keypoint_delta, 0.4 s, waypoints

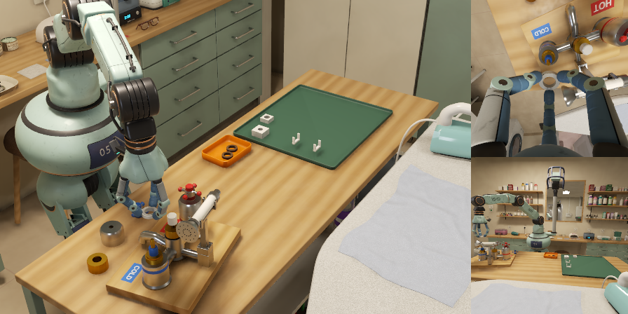R -195 774 1020, 0 100 1, 96 0 29, 28, tips 0 -22 146, 19 11 146, -20 11 146. Base. Camera 996, -1 54 84, 100 2 0

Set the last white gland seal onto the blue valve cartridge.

R500516498513499502484499495t500504499i494496497m506497498 B500500500
